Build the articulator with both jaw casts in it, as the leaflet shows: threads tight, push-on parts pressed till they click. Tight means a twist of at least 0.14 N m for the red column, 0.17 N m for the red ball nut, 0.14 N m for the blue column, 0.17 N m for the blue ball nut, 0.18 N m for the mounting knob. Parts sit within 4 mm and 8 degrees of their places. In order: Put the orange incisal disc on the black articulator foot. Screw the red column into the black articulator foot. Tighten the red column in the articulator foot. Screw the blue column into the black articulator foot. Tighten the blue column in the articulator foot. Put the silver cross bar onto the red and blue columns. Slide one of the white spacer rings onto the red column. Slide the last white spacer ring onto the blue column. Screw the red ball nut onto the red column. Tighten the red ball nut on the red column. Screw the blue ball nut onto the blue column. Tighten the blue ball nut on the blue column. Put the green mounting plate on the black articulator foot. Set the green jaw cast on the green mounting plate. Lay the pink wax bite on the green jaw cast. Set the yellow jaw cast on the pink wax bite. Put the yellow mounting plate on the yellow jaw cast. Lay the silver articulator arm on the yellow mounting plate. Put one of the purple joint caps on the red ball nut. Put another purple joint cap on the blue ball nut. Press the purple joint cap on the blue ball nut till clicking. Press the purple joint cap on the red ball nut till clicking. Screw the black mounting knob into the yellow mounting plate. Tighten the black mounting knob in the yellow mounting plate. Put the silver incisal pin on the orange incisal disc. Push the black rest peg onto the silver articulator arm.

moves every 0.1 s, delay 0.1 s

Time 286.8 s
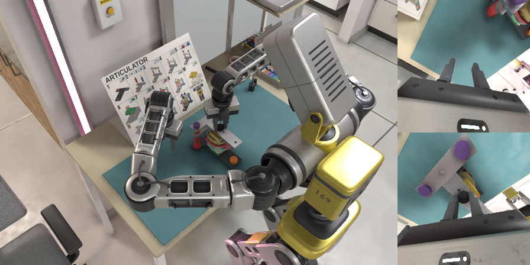C549 R515742467500600500600500503025e573680510 L469740444500600500594500466040e462695372

R500501500500556500500
R500501500500552500500
R500501500500533500500
hold
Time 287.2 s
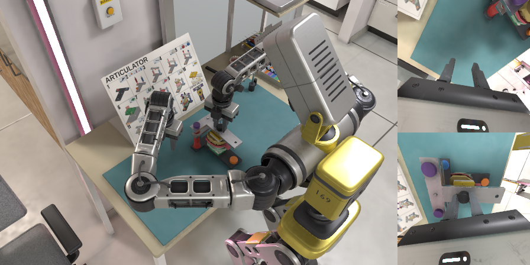C549 R515742467500600500577500437025e573677509 L469740444500600500594500466040e462695372

hold
hold
R500500500500500500510
hold
hold
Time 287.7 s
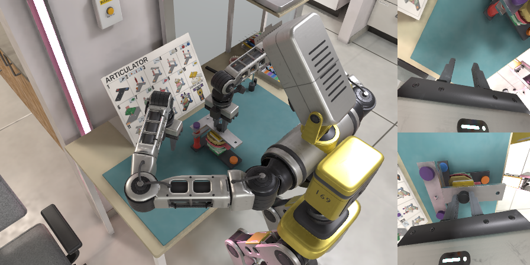C549 R515742467500600500577500436035e573677509 L469740444500600500594500466040e462695372

hold
R500500500500487500500
R500500500500465500500
R500500500500449500500
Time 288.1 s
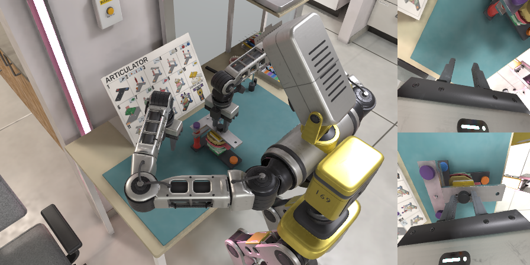C549 R515742467500600500586500449035e573678509 L469740444500600500594500466040e462695372

R500500500500445500500
R500500500500444500500
R500500500500444500500
R500500500500444500500
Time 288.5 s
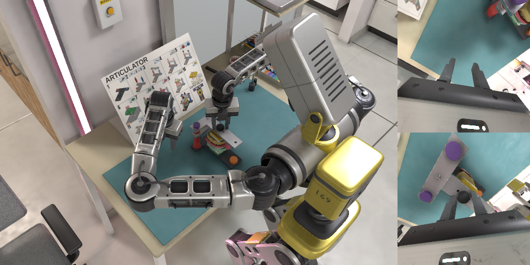C549 R515742467500600500596500529035e573681510 L469740444500600500594500466040e462695372

R500501500500444500500
R499500500500444500500
R500500500500444500500
R500500500500444500500
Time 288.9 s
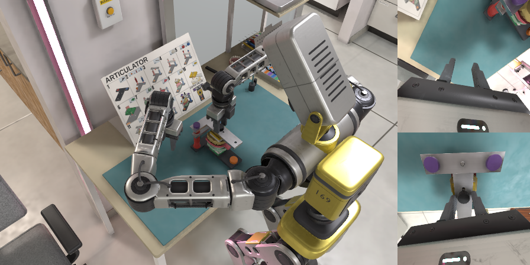C549 R515742467500600500542500591035e573684510 L469740444500600500594500466040e462695372

R500500500500444500500
R500500500500444500500
R500500500500444500500
R500500500500444500500
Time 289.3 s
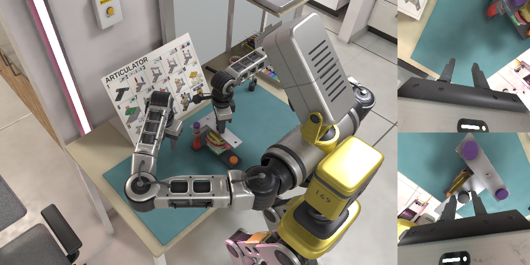C549 R515742467500600500460500592035e573686511 L469740444500600500594500466040e462695372

R500500500500444500500
R500500500500444500500e500500500
R500500500500445500500
R500500500500445499500
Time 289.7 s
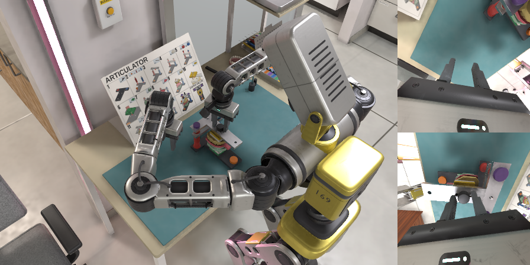C549 R515742467500600500405500531035e573687511 L469740444500600500594500466040e462695372

R500500500500444499500
R500500500500444500500
R500500500499444500500
R500500500500444500500
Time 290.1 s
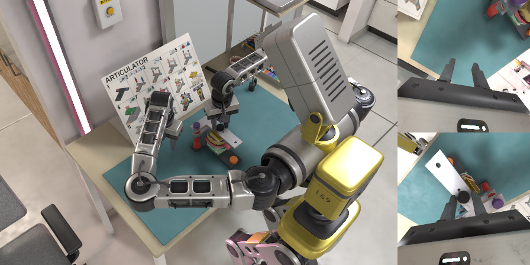C549 R515742467500600500419500441035e573689511 L469740444500600500594500466040e462695372

R500500500500444500500
R500500500500444500500
R500500500500444500500
R500501500500444500500
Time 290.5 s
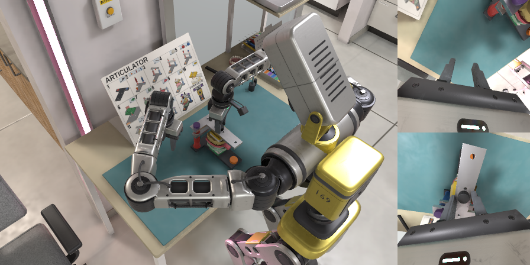C549 R515742467500600500480500402035e573691511 L469740444500600500594500466040e462695372

R500500500500444500500
R500500500500457500465
R500500500500479500500
hold
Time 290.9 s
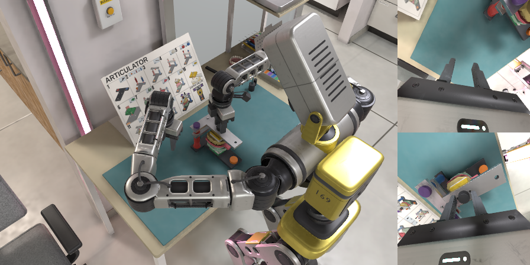C549 R515742467500600500547500412025e573691511 L469740444500600500594500466040e462695372

hold
R500500500500513500500
R500500500500535500500
R500500500500551500500
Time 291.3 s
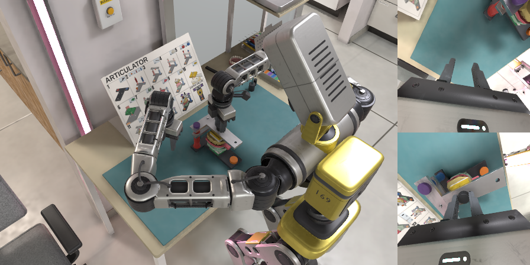C549 R515742467500600500536500407025e573691511 L469740444500600500594500466040e462695372

R500500500500555500500
R500500500500556500500e499495499
R500500500500556500500
R500500500500556500500
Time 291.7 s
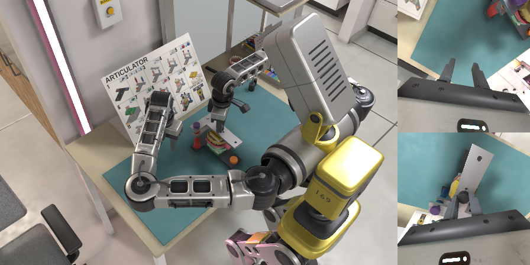C549 R515742467500600500455500411025e573690511 L469740444500600500594500466040e462694372

R500500500500556500500
R500500500500556500500
R500500500500556500500
R500500500500556500500e501494500
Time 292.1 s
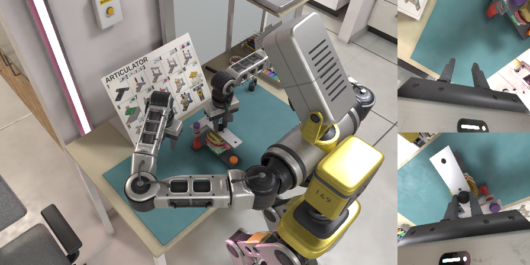C549 R515742467500600500403500474025e573689511 L469740444500600500594500466040e462694372

R500500500500556500500
R500500500500556500500
R500500500500556500500
R500500500500556500500
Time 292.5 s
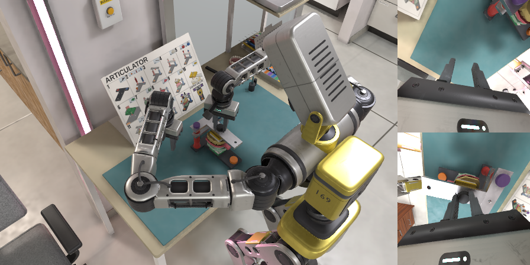C549 R515742467500600500416500555025e573687511 L469740444500600500594500466040e462695372

R500500500500556500500
R500500500500556500500
R500500500500556500500
R500500500500556500500
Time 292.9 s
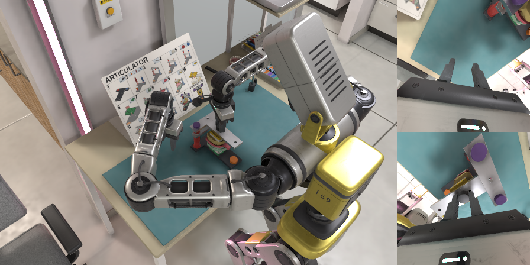C549 R515742467500600500496500600025e573685511 L469740444500600500594500466040e462695372

R500500500500555500500
R500500500501555500500e500490498
R500500500500556500500
R500500500500556500500
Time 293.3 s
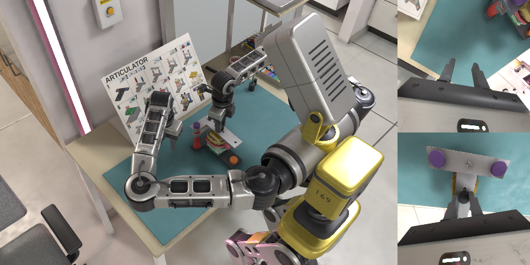C549 R515742467500600500564500577025e573682510 L469741444500600500594500466040e462695372

R500500500500556500500
R500500500500556500500
R500500500500556500500
R500500500500556500500
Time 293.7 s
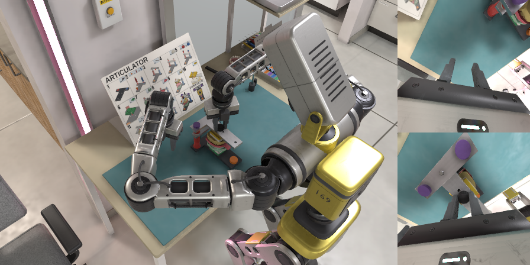C549 R515742467500600500600500493025e573680510 L469740444500600500594500466040e462695372

R500500500500556500500
R500500500500543500500
R500500500500521500500
hold
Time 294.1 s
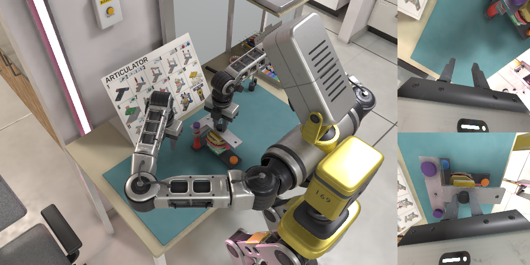C549 R515743467500600500579500439025e573678509 L469740444500600500594500466040e462695372

hold
R500500500500500500510
hold
R500500500500496500500
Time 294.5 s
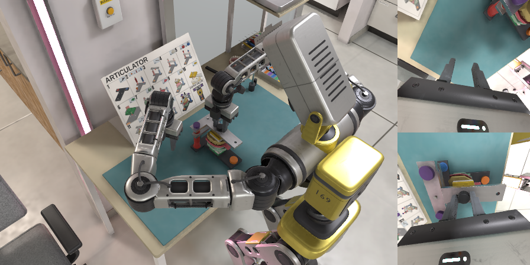C549 R515743467500600500578500437035e573678509 L469740444500600500594500466040e462695372

R500500500500477500500
R500500500500456500500
R500500500500446500500
R500500500500444500500
